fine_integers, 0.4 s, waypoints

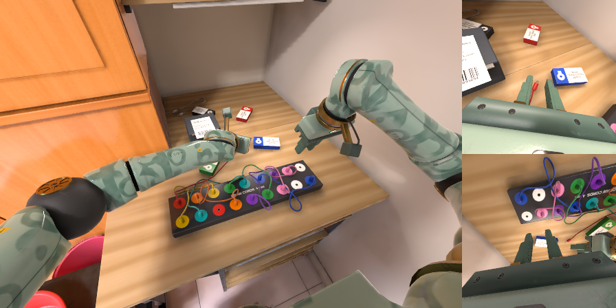R 430 -335 148, 27 -1 -96, -1 100 -2, 26. L 610 -215 65, 63 -53 -57, -64 -77 -1, 26. Base. Head -20 47. Camera 179 -28 485, 64 -24 -73, -34 -94 0
43042,-33532,14757,-147,28716,-218,2569,61035,-21519,6502,23800,-8695,12552,2567,0,0,0,-3509,8161

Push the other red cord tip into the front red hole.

43051,-33532,14742,-147,28714,-220,2569,61113,-21880,3385,23319,-9086,12571,2567,5,-1,0,-3509,8161
